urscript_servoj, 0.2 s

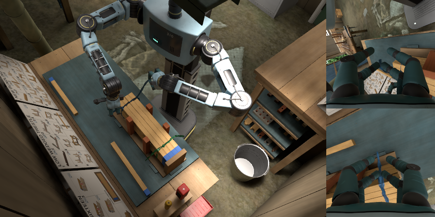R joints 96 17 -111 90 91 -72 -164, 481 -38 180, 8 -5 -100, -54 -84 0, 23, tips 19 -20 131, 19 19 131, -19 8 128, -19 -8 128. L joints 77 65 -83 140 -66 58 127, 256 45 296, -29 -64 -71, 37 61 -70, 26, tips 18 21 131, 19 -21 131, -19 -8 127, -19 8 128. Torso joints 831. Base. Camera 899 541 1414, -42 -27 -87, -62 79 5
servoj([1.6778, 0.2918, -1.9404, 1.5666, 1.5814, -1.2589, -2.8692]) # right
rq_move(203) # right
set_thumb([0.019, -0.020, 0.131]) # right
set_index([0.019, 0.019, 0.131]) # right
set_middle([-0.019, 0.008, 0.128]) # right
set_ring([-0.019, -0.008, 0.128]) # right
servoj([1.3463, 1.1289, -1.4517, 2.4436, -1.1433, 1.0104, 2.2135]) # left
rq_move(196) # left
set_thumb([0.018, 0.021, 0.131]) # left
set_index([0.019, -0.021, 0.131]) # left
set_middle([-0.019, -0.008, 0.127]) # left
set_ring([-0.019, 0.008, 0.128]) # left
set_torso([0.831])
set_base([0.000, 0.000, 0.0000])

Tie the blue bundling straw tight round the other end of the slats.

servoj([1.7111, 0.2954, -1.9111, 1.5464, 1.6204, -1.3001, -2.9037]) # right
rq_move(202) # right
set_middle([-0.019, -0.004, 0.121]) # right
set_ring([-0.019, 0.004, 0.121]) # right
servoj([1.3613, 1.0835, -1.4902, 2.4152, -1.1828, 1.0237, 2.2260]) # left
rq_move(197) # left
set_middle([-0.019, 0.004, 0.121]) # left
set_ring([-0.019, -0.004, 0.121]) # left
set_base([0.000, 0.000, 0.0003])
